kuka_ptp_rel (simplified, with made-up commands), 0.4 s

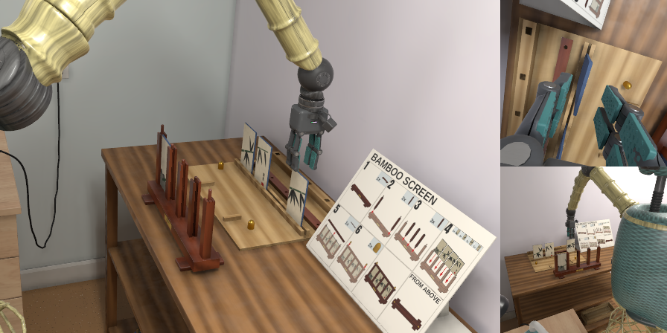R joints 132 16 -29 95 19 -38 88, 686 -606 197, -1 0 -100, -71 70 1, 40. Torso joints 737. Base. Camera -719 -955 849, 85 30 -43, 37 -92 10

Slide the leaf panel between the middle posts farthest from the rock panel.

PTP_REL {A1 -0.60, A2 0.51, A3 0.21, A4 -0.59, A5 -0.13, A6 0.12, A7 -0.02}
